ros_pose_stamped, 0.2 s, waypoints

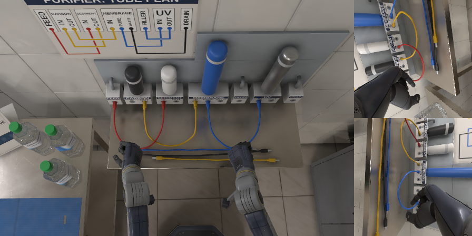R 494 -138 127, 44 -55 -71, 80 60 2, 10, tips 16 29 124, 15 65 126, 7 44 74, -10 40 66, -21 39 60. L 492 308 126, 33 73 -60, -84 52 17, 11, tips 15 -28 125, 15 -66 126, 6 -43 74, -10 -40 66, -21 -39 60. Base. Camera 253 106 1212, 32 0 -95, 0 -100 0
right_pose: {position: {x: 0.4938, y: -0.1377, z: 0.1273}, orientation: {x: 0.418, y: 0.825, z: -0.161, w: 0.346}}
right_gripper: {position: 0.0102}
right_thumb: {thumb_x: 0.0155, thumb_y: 0.0291, thumb_z: 0.1239}
right_index: {index_x: 0.0151, index_y: 0.0650, index_z: 0.1256}
right_middle: {middle_x: 0.0066, middle_y: 0.0436, middle_z: 0.0739}
right_ring: {ring_x: -0.0096, ring_y: 0.0404, ring_z: 0.0657}
right_little: {little_x: -0.0210, little_y: 0.0387, little_z: 0.0600}
left_pose: {position: {x: 0.4925, y: 0.3084, z: 0.1260}, orientation: {x: -0.401, y: 0.800, z: 0.281, w: 0.346}}
left_gripper: {position: 0.0108}
left_thumb: {thumb_x: 0.0151, thumb_y: -0.0285, thumb_z: 0.1246}
left_index: {index_x: 0.0150, index_y: -0.0655, index_z: 0.1259}
left_middle: {middle_x: 0.0064, middle_y: -0.0431, middle_z: 0.0738}
left_ring: {ring_x: -0.0099, ring_y: -0.0399, ring_z: 0.0658}
left_little: {little_x: -0.0214, little_y: -0.0391, little_z: 0.0596}
base: {forward: 0.0000, left: 0.0000, turn_left: 0.000}

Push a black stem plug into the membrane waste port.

right_pose: {position: {x: 0.4702, y: -0.1677, z: 0.1124}, orientation: {x: 0.476, y: 0.791, z: -0.189, w: 0.336}}
right_thumb: {thumb_x: 0.0158, thumb_y: 0.0287, thumb_z: 0.1239}
right_index: {index_x: 0.0158, index_y: 0.0649, index_z: 0.1255}
right_middle: {middle_x: 0.0065, middle_y: 0.0436, middle_z: 0.0741}
right_ring: {ring_x: -0.0096, ring_y: 0.0405, ring_z: 0.0655}
right_little: {little_x: -0.0208, little_y: 0.0386, little_z: 0.0601}
left_pose: {position: {x: 0.4694, y: 0.3027, z: 0.1129}, orientation: {x: -0.476, y: 0.765, z: 0.281, w: 0.331}}
left_gripper: {position: 0.0110}
left_thumb: {thumb_x: 0.0150, thumb_y: -0.0286, thumb_z: 0.1246}
left_index: {index_x: 0.0154, index_y: -0.0653, index_z: 0.1254}
left_middle: {middle_x: 0.0063, middle_y: -0.0432, middle_z: 0.0736}
left_little: {little_x: -0.0214, little_y: -0.0395, little_z: 0.0591}
base: {forward: -0.0001, left: 0.0000, turn_left: 0.000}
